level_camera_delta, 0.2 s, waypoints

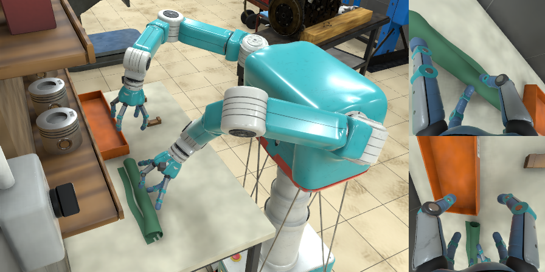R -245 705 1009, -22 97 -9, 92 18 -36, 96, tips 0 -55 124, 54 0 124, 0 55 124, -54 0 123. L -162 774 773, -68 68 -28, -63 -73 -25, 17, tips 0 15 123, 95 0 109, 0 -16 123, -96 0 109. Base. Camera 814, 1 60 80, 100 -1 0

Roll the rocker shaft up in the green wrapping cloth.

R500500500500500500501t500500500i500500500m500500500r500500500 L485502493500500500499t500500500i502500498m500500500r500500500 B500500500
